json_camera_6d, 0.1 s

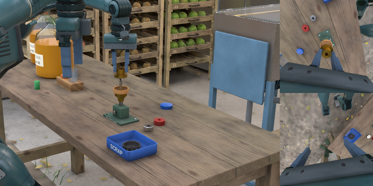R -161 -66 1125, -1 95 32, 9 -32 94, 110. L -67 -86 1627, -1 95 31, -100 -1 2, 29. Base. Camera 622, 1 -95 -32
{"right": {"position": [-0.161, -0.066, 1.125], "rotation": [-0.996, -0.034, 0.082, 0.089, -0.318, 0.944], "gripper": 0.110}, "left": {"position": [-0.067, -0.086, 1.627], "rotation": [-0.023, 0.314, -0.949, -1.000, -0.013, 0.020], "gripper": 0.029}, "base": [0.000, 0.000, 0.000]}

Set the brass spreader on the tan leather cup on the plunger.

{"right": {"position": [-0.162, -0.066, 1.125], "rotation": [-0.996, -0.034, 0.082, 0.089, -0.318, 0.944], "gripper": 0.110}, "left": {"position": [-0.067, -0.081, 1.629], "rotation": [-0.022, 0.314, -0.949, -1.000, -0.012, 0.019], "gripper": 0.000}, "base": [0.000, 0.000, 0.000]}
